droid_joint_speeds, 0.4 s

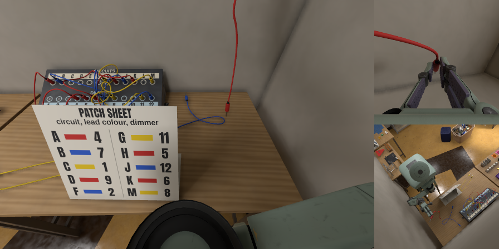R joints 86 109 -34 98 -120 35 -56, 678 -202 1537, 89 2 46, -46 19 87, 15. Torso joints 582. Base. Head -2 47. Camera 236 -3 1311, 68 -2 -73, -3 -100 0

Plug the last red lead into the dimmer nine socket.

[0.39, -0.29, 0.06, 0.40, 0.66, 0.10, -0.35, 1.00, 0.000, 0.000, 0.000, 0.000, 0.00, 0.00]
